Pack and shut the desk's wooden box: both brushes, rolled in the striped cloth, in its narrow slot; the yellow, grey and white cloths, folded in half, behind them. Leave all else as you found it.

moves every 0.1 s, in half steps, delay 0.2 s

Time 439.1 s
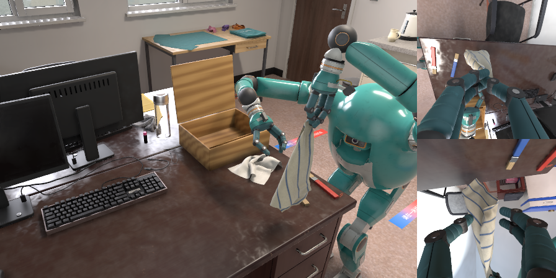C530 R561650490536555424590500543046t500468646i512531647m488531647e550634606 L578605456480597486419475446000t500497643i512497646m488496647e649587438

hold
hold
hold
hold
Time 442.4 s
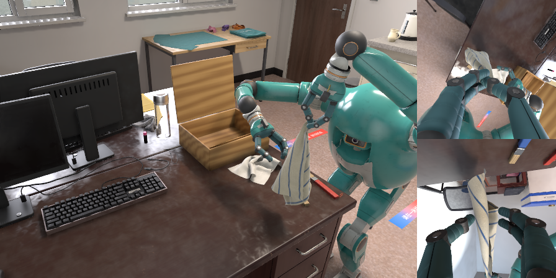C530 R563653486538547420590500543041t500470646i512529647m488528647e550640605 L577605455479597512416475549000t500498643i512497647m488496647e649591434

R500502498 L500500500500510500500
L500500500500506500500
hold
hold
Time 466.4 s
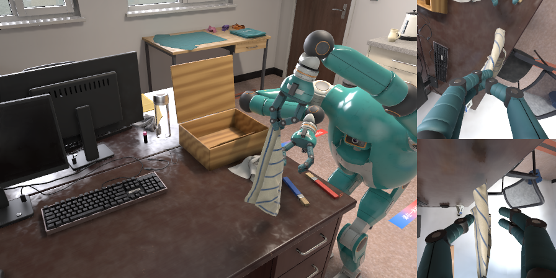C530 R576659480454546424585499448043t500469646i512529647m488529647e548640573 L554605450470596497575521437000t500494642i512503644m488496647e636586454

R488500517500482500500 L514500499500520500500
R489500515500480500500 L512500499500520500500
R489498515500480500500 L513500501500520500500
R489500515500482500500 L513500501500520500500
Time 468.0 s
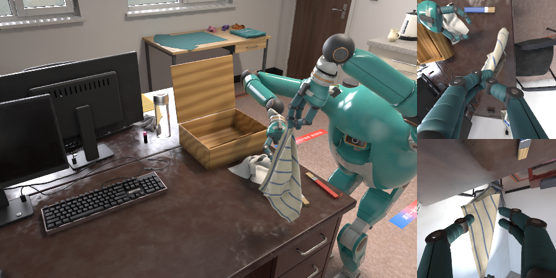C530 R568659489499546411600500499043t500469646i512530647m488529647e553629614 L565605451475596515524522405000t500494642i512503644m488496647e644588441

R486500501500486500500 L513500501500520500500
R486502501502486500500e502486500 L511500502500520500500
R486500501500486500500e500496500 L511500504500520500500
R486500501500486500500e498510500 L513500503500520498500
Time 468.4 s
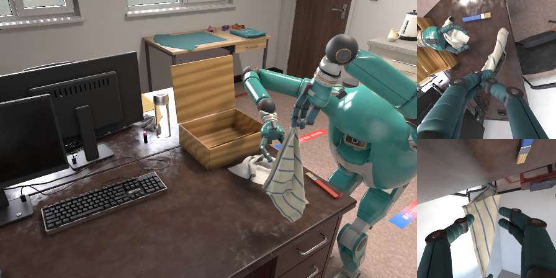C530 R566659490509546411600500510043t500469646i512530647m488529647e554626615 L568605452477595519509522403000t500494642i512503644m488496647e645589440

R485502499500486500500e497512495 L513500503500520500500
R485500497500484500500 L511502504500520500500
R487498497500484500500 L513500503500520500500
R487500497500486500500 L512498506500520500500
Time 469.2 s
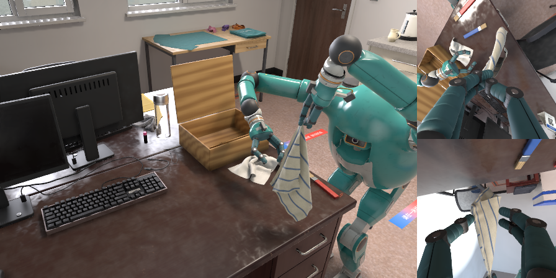C530 R560659490528546416595499531043t500469646i512530647m488529647e552631612 L573605453484595525479522405000t500494641i512503643m488496647e645590438

R495500497500496500500
L502500502500502500500
R498500500
hold
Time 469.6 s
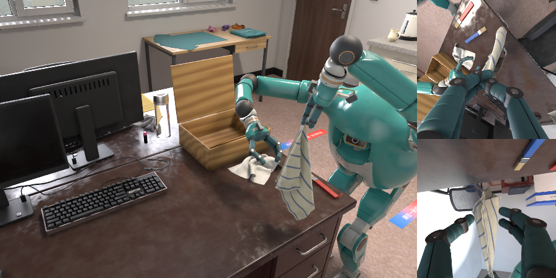C530 R558659489534545418593499538043t500469646i512530647m488529647e551634610 L575605454486595526471522407000t500494641i512503643m488496647e645590438

hold
hold
hold
hold
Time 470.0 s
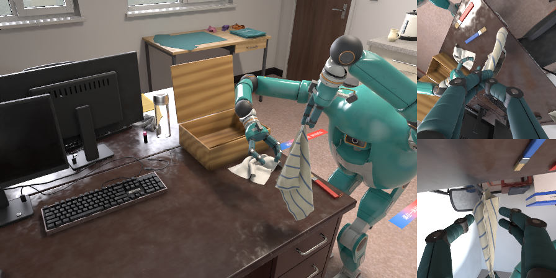C530 R558659489534545418593499538043t500469646i512530647m488529647e551634610 L575605454486595526471522407000t500494641i512503643m488496647e645590438

hold
hold
hold
hold
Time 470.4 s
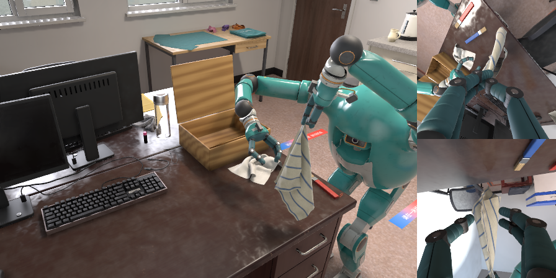C530 R558659489534545418593499538043t500469646i512530647m488529647e551634610 L575605454486595526471522407000t500494641i512503643m488496647e645590438

hold
hold
hold
hold
hold
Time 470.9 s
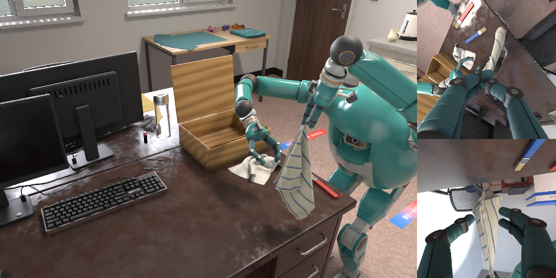C530 R558659489534545418593499538043t500469646i512530647m488529647e551634610 L575605454486595526471522407000t500494641i512503643m488496647e645590438

hold
hold
hold
hold
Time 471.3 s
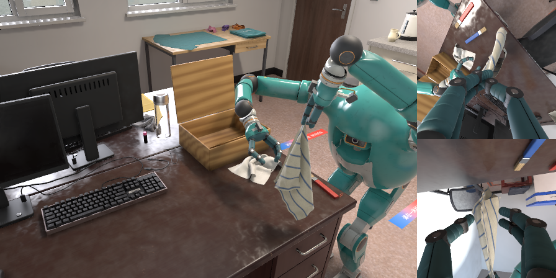C530 R558659489534545418593499538043t500469646i512530647m488529647e551634610 L575605454486595526471522407000t500494641i512503643m488496647e645590438

hold
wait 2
R501502496
R502502491498500500500t500501500i500499500m500499500
R503504485496502499500
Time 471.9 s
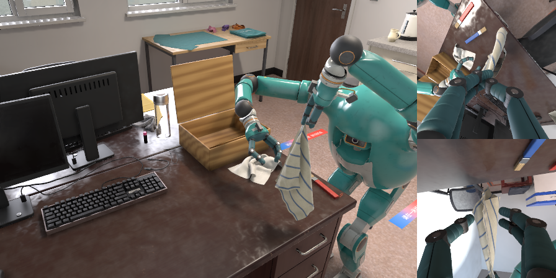C530 R558659489534545418593499538043t500469646i512530647m488529647e551634610 L575605454486595526471522407000t500494641i512503643m488496647e645590438

R502506483495504497500
R505510478493504497500t500505499i500496499m500496499
R506510474494506499500t500502500i500497500m500498500
R506510472493506497500t500507499i500494499m500495499e496506482
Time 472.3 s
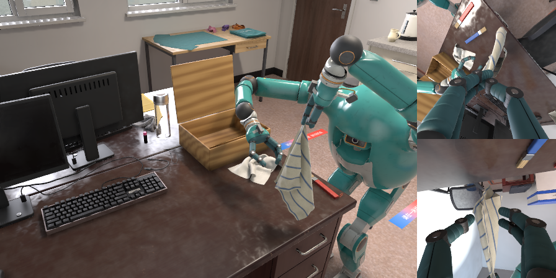C530 R558659486533543416593499536042t500470646i512529647m488529647e551636608 L575605454486595526471522407000t500494641i512503643m488496647e645590438

R506510472491506498500t500501500i500498500m500498500e496508482
R504510474491506498500t500505499i500496499m500496499e496514482
R509512475493504497500t500499500i500501500m500501500e496514480 L500502500
R508508473t500503500i500498500m500499500
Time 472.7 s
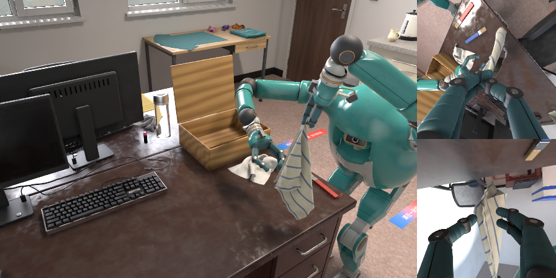C530 R559661480530538412595500532032t500475645i512524646m488525646e550638605 L575605454486595526471522407000t500494641i512503643m488496647e646590437

R508508473t500500501i500499501m500499501
R508510473t500505499i500496499m500496500
R508510473t500500501i500499500m500498500
R507510478t500504499i500497499m500498499
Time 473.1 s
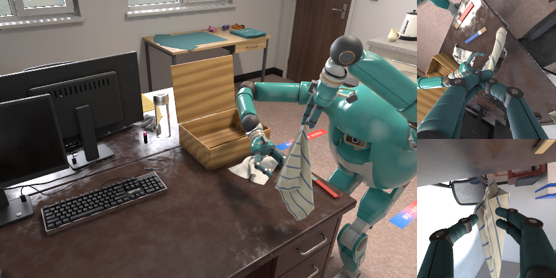C530 R561664474529535411595500531030t500477645i512523646m488524646e549640600 L575605454486595526471522407000t500494641i512503643m488496647e646590437

R506508482t500507498i500494499m500495499
R503504487t500499501i500500501m500500501
R504504491t500497501
Ri500503501
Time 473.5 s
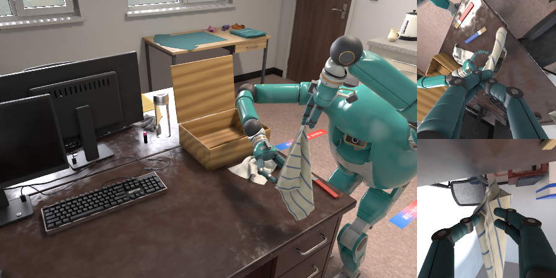C530 R563666469529535411595500531022t500481644i512520646m488521646e548641595 L575605454486595526471522407000t500494641i512503643m488496647e646590437

R500502498
Rt500499500
R500500500
Rt500504500i500496500m500495500
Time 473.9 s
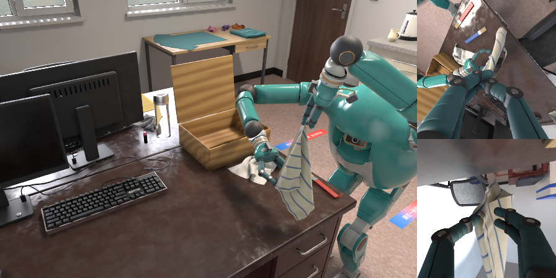C530 R563666468529535411595500531026t500478645i512521647m488521647e548642594 L575605454486595526471522407000t500494641i512503643m488496647e646590437

Ri500495500
Rt500505500i500495500m500494500
Rt500505500i500495500m500494500
Rt500505500i500495500m500494500
Rt500505500i500495500m500494500
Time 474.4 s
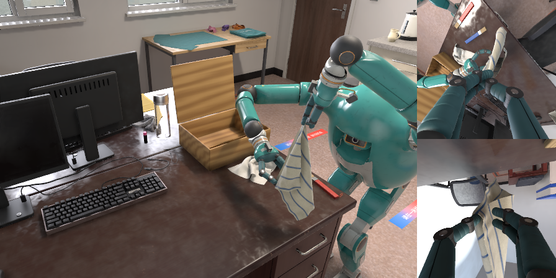C530 R563666468529535411595500531018t500482645i512517647m488517647e548642594 L575605454486595526471522407000t500494641i512503643m488496647e646590437

Rt500505500i500495500m500494500
Rt500505500i500495500m500494500
Rt500505500i500495500m500494500
Rt500505500i500494499m500494499
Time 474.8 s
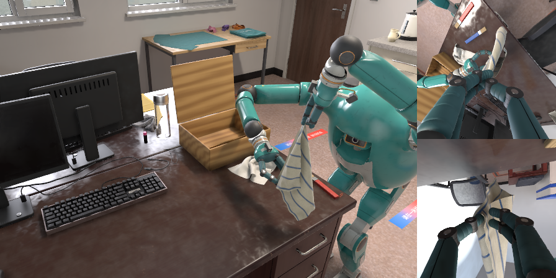C530 R563666468529535411595500531006t500488645i512512647m488510647e548642594 L575605454486595526471522407000t500494641i512503643m488496647e646590437

Rt500505500i500494499m500494499
Rt500505500i500495500
Rt500506499i500495500m500495499
Rt500503499i500499500m500497499
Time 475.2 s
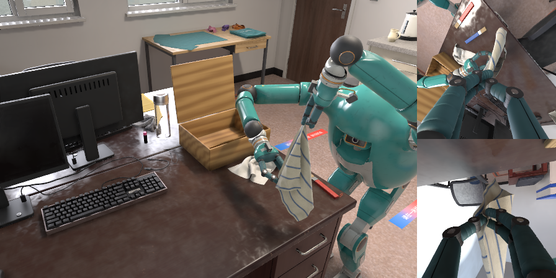C530 R563666468529535411595500531000t500493646i512506647m488505647e548642594 L575605454486595526471522407000t500494641i512503643m488496647e646590437

Rt500509496i500494497m500491497
Rt500515493i500489495m500487494
Rt500518490i500486493m500484492
hold
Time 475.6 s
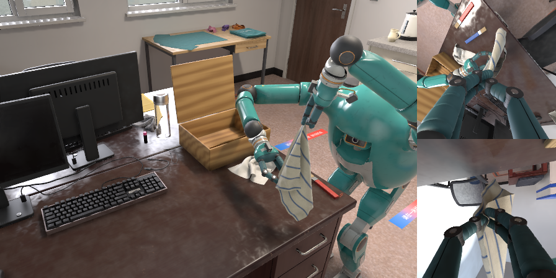C530 R563666468529535411595500531000t500493647i512505647m488505648e548642594 L575605454486595526471522407000t500494641i512503643m488496647e646590437

Rt500517491
Rm500485493
hold
hold
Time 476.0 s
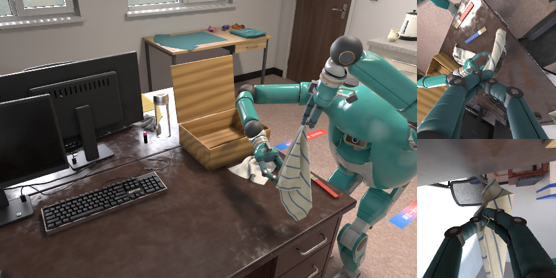C530 R563666468529535411595500531000t500495646i512503646m488504648e548642594 L575605454486595526471522407000t500494641i512503643m488496647e646590437

hold
hold
hold
hold
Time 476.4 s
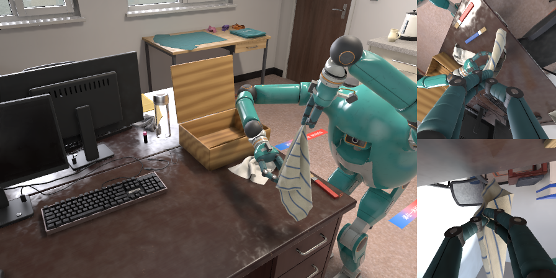C530 R563666468529535411595500531000t500495646i512503646m488504648e548642594 L575605454486595526471522407000t500494641i512503643m488496647e646590437

R497498507504500501500 L502502498498502500500
R493494514509498502500 L503506497496502501500
R486488522512496506500e500468510 L503512497495502503500
R483486526516496507500 L505516495493502506500
R480482531522494507500 L508518492490502509500e527502475
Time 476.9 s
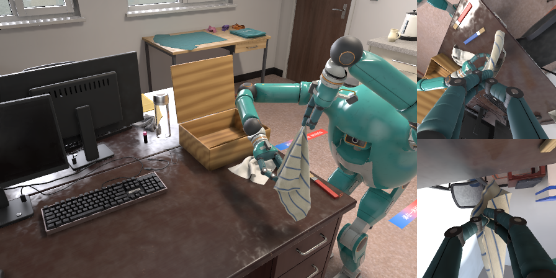C530 R562666470529539413595500532000t500495646i512503646m488504648e548640595 L576606454486596525470519407000t500494641i512503643m488496647e646590437

R479480535527492508500 L508518492490502509500e532500476
R479478535527494510500 L508518492490502509500
R481476533525494511500 L507518494490502509500
R482474531524494515500i500489495 L507518494489504507500
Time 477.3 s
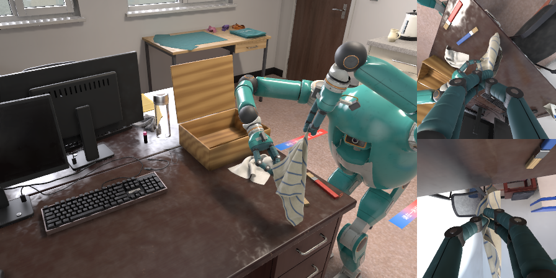C530 R558662477530555422593500536000t500495646i512503646m488504648e548631596 L577610452480596518468511406000t500494641i512503643m488496647e651591432

R486474528521496522500 L507516494490504502500
R488472527520498524500 L505516495490504500500
R487472525520498524500 L505514495490506500500
R487470523520498524500 L505514495490506502500
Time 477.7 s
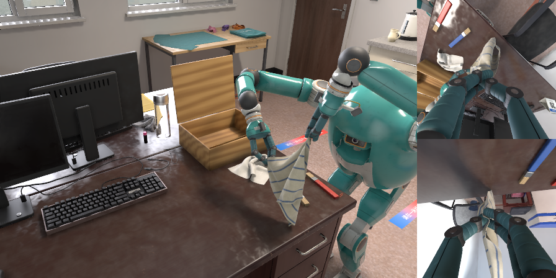C530 R554657484524571433592506539000t500495646i512503646m488504648e549622596 L578614450477597511465502406000t500493641i512503643m488496647e656592428

R487468523521498522500 L505514495490504502500t500482487
R488466521521498522500e509460484 L505514495490504500500
R492464518520498524500e511458483 L503514497490504500500
R493464516521498522500e510462481 L503514497490504502500
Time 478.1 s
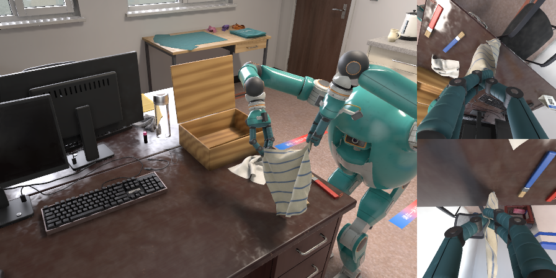C530 R551650490511583446589516542000t500495646i512502646m488505648e551615595 L580617449476597504461494408000t500493641i512503643m488496647e657593427

R495464515523498519500 L505514495490504500500
R494460512523498519500 L505516495491504498500
R494458512525500519500 L503518497493502497500
R494454510526500517500 L502518498492502500500
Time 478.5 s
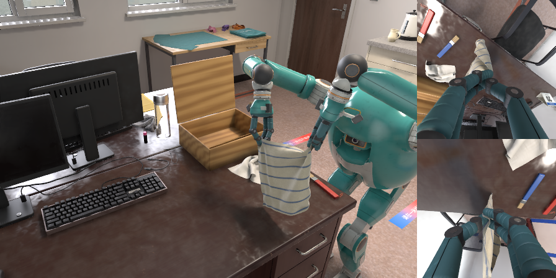C530 R549642494498591460585523547000t500495646i512502646m488505648e553606591 L580620448476597497459487410000t500493641i512503643m488496647e658593426

R498452509524500517500 L504518499491504498500
R499456506522500516500 L503516497493502497500
R499462506519500512500 L502514498494502499500
R499472504514500509500e517472476 L500510500496502499500
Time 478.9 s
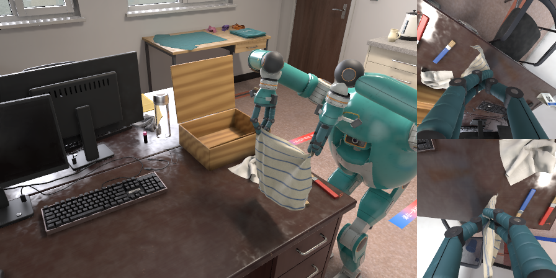C530 R548632497485596477582525551000t500495646i512502646m488505648e556598582 L581624448478597492457483412000t500493641i512503643m488496647e659594425

R498480502510500506500 L500508500
R500490500
hold
R500500500
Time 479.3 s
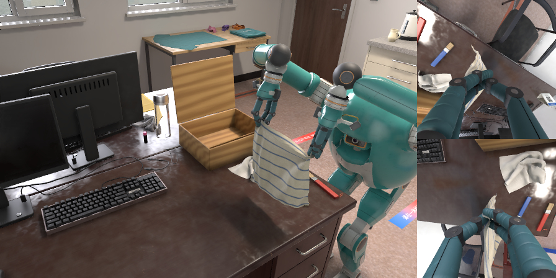C530 R548627498480597486581524554000t500495646i512501645m488505648e560593576 L581626447478597490456481412000t500493641i512503643m488496647e659595425

hold
hold
hold
hold
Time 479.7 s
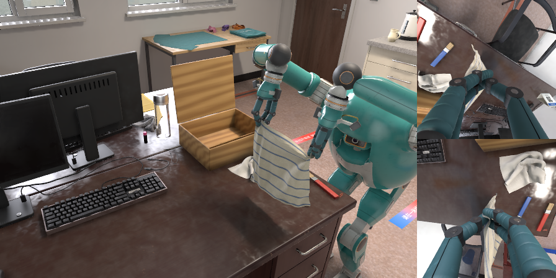C530 R548627498480597486581524554000t500495646i512501645m488505648e560593576 L581626447478597490456481412000t500493641i512503643m488496647e659595425

hold
hold
hold
hold
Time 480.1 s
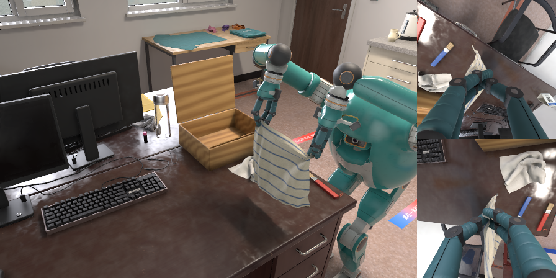C530 R548627498480597486581524554000t500495646i512501645m488505648e560593576 L581626447478597490456481412000t500493641i512503643m488496647e659595425

hold
hold
hold
hold
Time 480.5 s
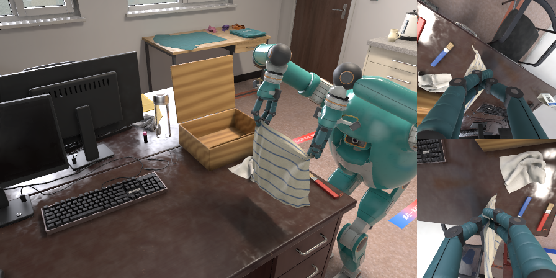C530 R548627498480597486581524554000t500495646i512501645m488505648e560593576 L581626447478597490456481412000t500493641i512503643m488496647e659595425

hold
hold
hold
hold
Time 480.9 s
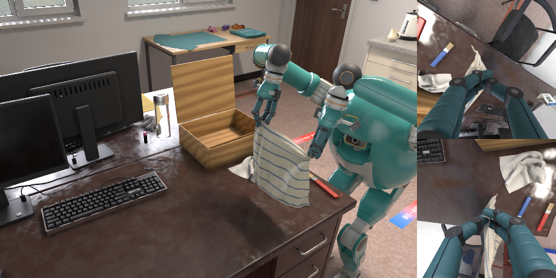C530 R548627498480597486581524554000t500495646i512501645m488505648e560593576 L581626447478597490456481412000t500493641i512503643m488496647e659595425

hold
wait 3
R502500502 L502500502 B501500500
R507500505 L507500505 B504500500
R510500506 L510500506 B506500500
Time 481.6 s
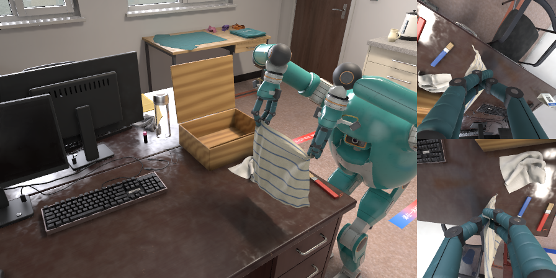C530 R548627498480597486581524554000t500495646i512501645m488505648e560593576 L581626447478597490456481412000t500493641i512503643m488496647e659595425

R507500505 L507500505 B506500500
L505500503
hold
hold
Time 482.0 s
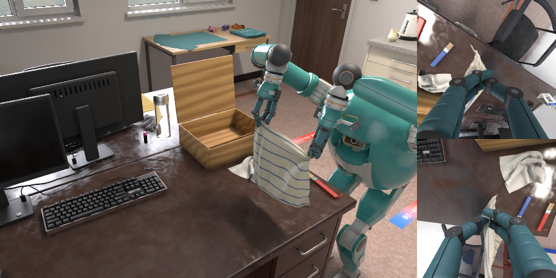C530 R548627498480597486581524554000t500495646i512501645m488505648e558592576 L581627447478597490456481412000t500493641i512503643m488496647e658595423

hold
hold
hold
hold
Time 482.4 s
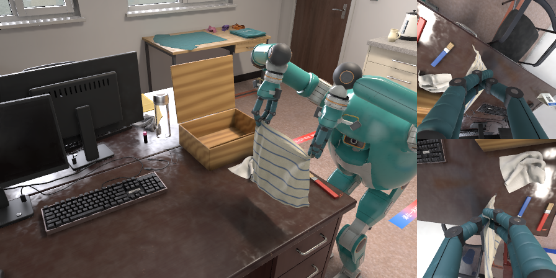C530 R548626498480597486581524554000t500495646i512501645m488505648e558592576 L582626447478597490456481412000t500493641i512503643m488496647e658595423

hold
hold
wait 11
R507500505 L507502505
R516502509 L516502509
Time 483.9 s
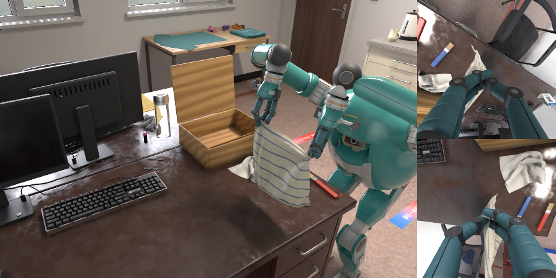C530 R548627498480597486581524554000t500495646i512501645m488505648e558592576 L581626447478597490456481412000t500493641i512503643m488496647e658595423

R523506513 L525506513498500498500
R531510518 L530510516
R533516519 L533516517498500498500
R535520519500500500500 L535522517496500499500
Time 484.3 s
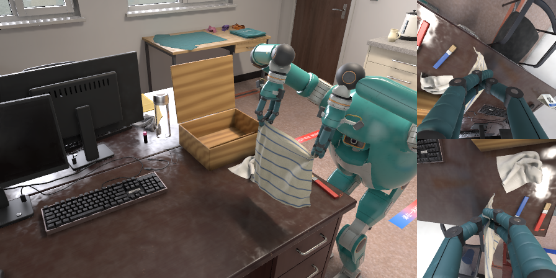C530 R552628500480597486581525554000t500495646i512501645m488505648e558592578 L586628449479597489456480413000t500493641i512503643m488496647e660595422

R531526518 L530528516
R526532515 L526532515
R517540512e497506513 L519540512500500498500
R512546509 L512546508
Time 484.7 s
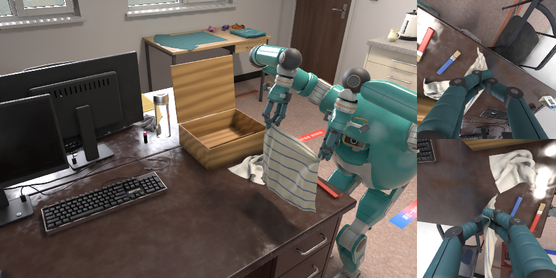C530 R559633504479597486581525554000t500495646i512501645m488505648e557593582 L592633453479597487456478413000t500493641i512503643m488496647e664595420

R505544503 L503544503
R493540497 L495540497
R483536489 L485536489
R478534484 L478536484
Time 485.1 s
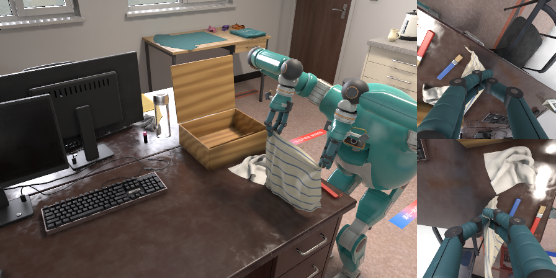C530 R561642505479597486581525554000t500495646i512501645m488505648e556596584 L594642454479597486456478413000t500493641i512503643m488496647e665599418

R471532480 L471534480
R466532479 L466532477e486510501
R464532475 L462530476
R461530474e496512480 L462530476
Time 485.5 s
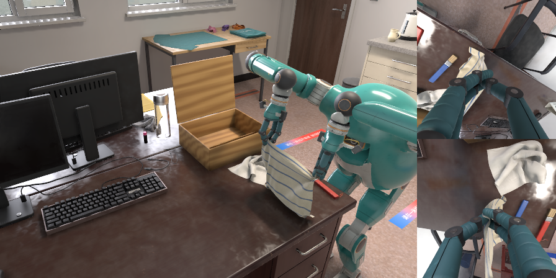C530 R555649501480597486581524554000t500495646i512501645m488505648e554600582 L589650451480597487456479413000t500493641i512503643m488496647e663603417

R461530474 L461530474
R462530476 L463528474
R464532477 L464530475
R468532478 L466532479
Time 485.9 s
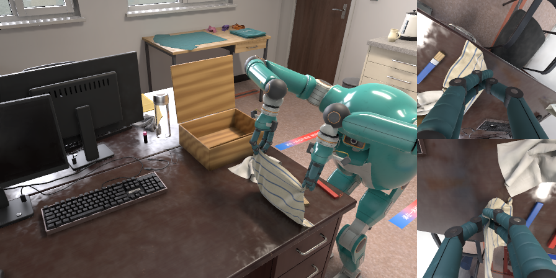C530 R547656496480597486581524554000t500495646i512501645m488505648e552603578 L581657445480597487456479413000t500493641i512503643m488496647e659606417

R468530478 L468532478
R469530480 L469530480
R469530480 L471532480
R471532480 L471530480
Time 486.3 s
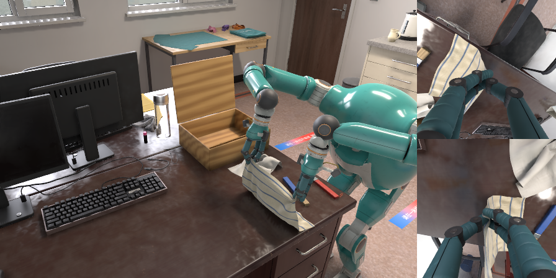C530 R540663491480597486581524554000t500495646i512501645m488505648e551608573 L573663440480597487455479413000t500493641i512503643m488496647e654610418

R471532480e499512480 L468530478
R469532480 L468530478
R468530478 L469532480
R468532478 L469532480
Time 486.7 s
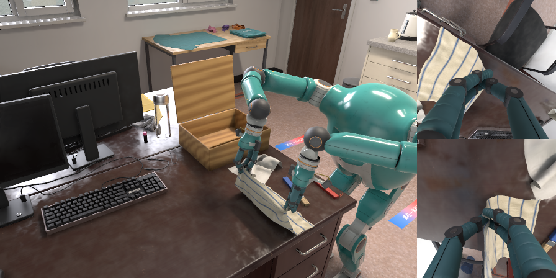C530 R533670487480597486581524554000t500495646i512501645m488505648e550612569 L566670436480597487455479413000t500493641i512503643m488496647e650614419

R469530480 L470530478
R471530480 L470530478
R469530480 L468530478
R468530478 L469532480
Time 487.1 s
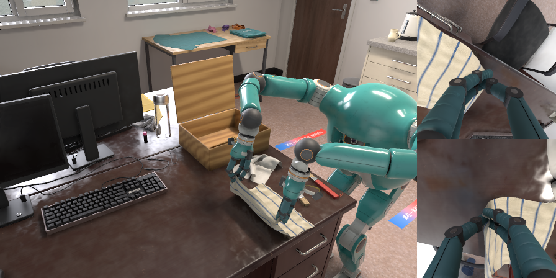C530 R526677482480597486581524554000t500495646i512501645m488505648e550616563 L560677431480597487455479413000t500493641i512503643m488496647e645618421

R469530480 L469530480
R469530480 L468530478
R468530478 L469530480
R470530478 L469530480
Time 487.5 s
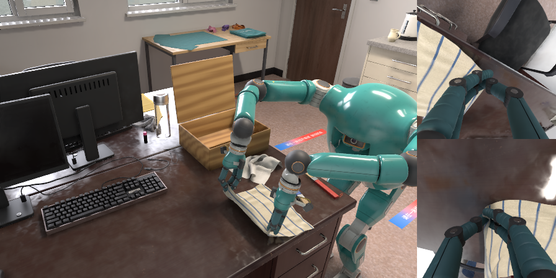C530 R519684477480597486581524554000t500495646i512501645m488505648e551622557 L553684427480597487455479413000t500493641i512503643m488496647e639623424

R471530480 L470530478
R471530480 L471530480
R473528481 L474528483
R478526486 L478526486
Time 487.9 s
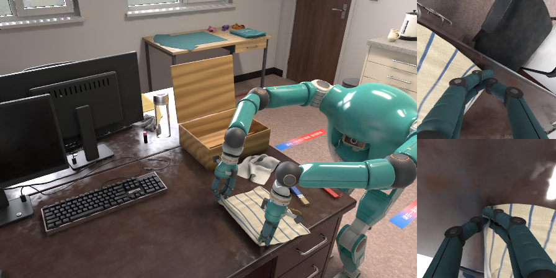C530 R512690473480597486581524554000t500495646i512501645m488505648e553628550 L546691422480597487455479413000t500493641i512503643m488496647e633629429

R486518491 L485520489
R490512494 L490512494
R495506497 L495506497498500500500
hold
